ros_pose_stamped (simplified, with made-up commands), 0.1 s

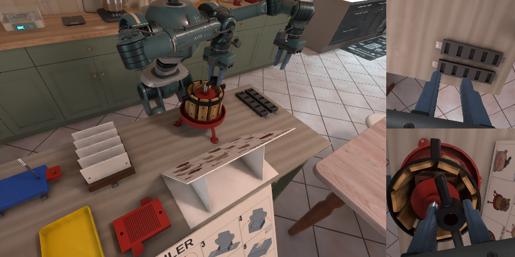R 385 -52 268, 0 0 -100, 99 16 0, 33. L 476 251 290, -1 -2 -100, -99 13 1, 28. Base. Camera 845 -563 677, -52 47 -71, 62 78 6
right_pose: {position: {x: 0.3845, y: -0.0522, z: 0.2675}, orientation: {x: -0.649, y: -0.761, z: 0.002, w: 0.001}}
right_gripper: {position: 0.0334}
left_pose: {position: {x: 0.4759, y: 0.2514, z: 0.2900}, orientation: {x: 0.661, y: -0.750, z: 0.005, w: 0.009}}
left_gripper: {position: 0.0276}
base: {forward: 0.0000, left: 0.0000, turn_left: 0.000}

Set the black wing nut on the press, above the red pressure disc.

right_pose: {position: {x: 0.3837, y: -0.0513, z: 0.2647}, orientation: {x: -0.649, y: -0.761, z: 0.002, w: 0.001}}
right_gripper: {position: 0.0003}
left_pose: {position: {x: 0.4756, y: 0.2512, z: 0.2903}, orientation: {x: 0.661, y: -0.750, z: 0.005, w: 0.009}}
base: {forward: -0.0001, left: -0.0002, turn_left: 0.000}
